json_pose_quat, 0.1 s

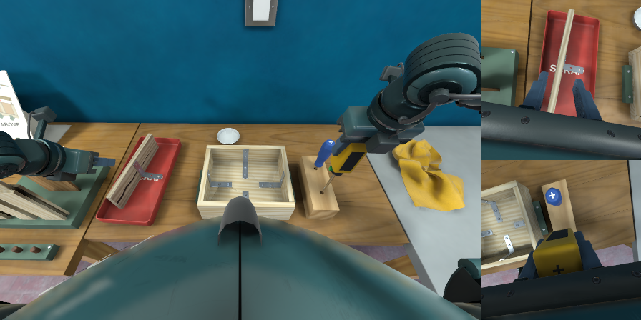R 376 -236 1030, 26 -2 -97, -5 -100 1, 42. L 408 360 952, 57 -8 -82, -16 -99 -2, 39. Base. Head 0 52. Camera 105 0 1344, 62 0 -79, 0 -100 0
{"right": {"position": [0.376, -0.236, 1.030], "rotation": [0.006, 0.991, -0.025, 0.129], "gripper": 0.042}, "left": {"position": [0.408, 0.360, 0.952], "rotation": [0.017, 0.950, -0.079, 0.303], "gripper": 0.039}, "base": [0.000, 0.000, 0.000], "head": [-0.001, 0.908]}

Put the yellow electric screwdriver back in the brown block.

{"right": {"position": [0.375, -0.236, 1.027], "rotation": [0.002, 0.991, -0.025, 0.129], "gripper": 0.032}}
